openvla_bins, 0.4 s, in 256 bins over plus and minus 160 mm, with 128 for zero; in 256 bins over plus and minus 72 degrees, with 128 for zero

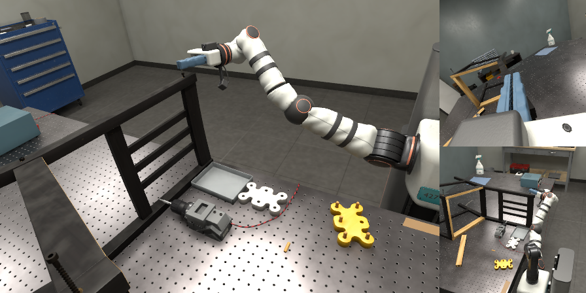R -105 -232 822, -80 35 -48, -58 -28 77, 3. Camera 627, -10 -82 -56

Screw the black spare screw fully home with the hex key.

129 129 129 128 130 129 0
